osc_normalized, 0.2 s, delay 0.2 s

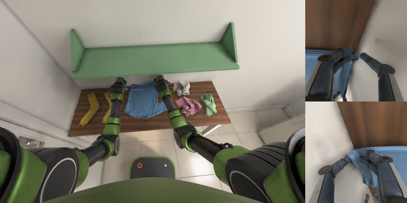R 748 -33 852, 47 17 -87, -88 13 -45, 13, tips 0 -15 145, 12 14 146, -12 14 146. L 727 230 851, 50 -9 -86, 85 28 46, 19, tips 0 19 145, 12 -18 146, -12 -18 146. Base. Camera 103 1 1612, 52 0 -85, 0 -100 0

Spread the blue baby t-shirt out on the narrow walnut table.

[-0.009, 0.002, 0.008, 0.000, 0.000, 0.000, 0.77, 0.000, 0.000, 0.000, 0.000, 0.000, 0.000, 0.000, 0.000, 0.000, -0.009, 0.001, 0.008, -0.002, -0.004, 0.000, 0.69, 0.000, 0.000, 0.000, 0.000, 0.000, 0.000, 0.000, 0.000, 0.000, 0.000, 0.000, 0.000]
